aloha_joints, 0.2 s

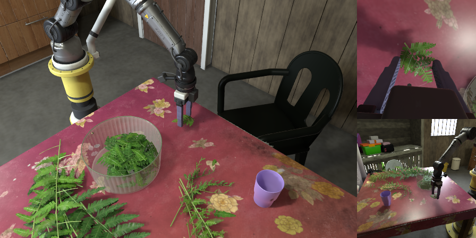R joints -14 40 19 75 0 45 0, 504 124 56, 0 0 -100, 25 -97 0, 51. Camera 999 -436 768, -49 53 -69, 73 69 0
[-0.240, 0.702, 0.339, 1.313, 0.000, 0.787, -0.007, 0.64]

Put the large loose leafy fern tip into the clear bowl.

[-0.239, 0.693, 0.333, 1.313, 0.000, 0.802, -0.009, 0.59]
